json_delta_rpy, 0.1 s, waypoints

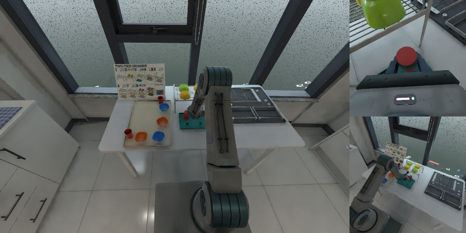R 686 -91 72, 67 -40 -62, -51 -86 -1, 47. Base. Camera 2 145 791, 66 -4 -75, -6 -100 0

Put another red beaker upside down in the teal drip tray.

{"arm": {"position": {"x": 1.8, "y": -2.8, "z": -32.7}, "grip": 0.41}}
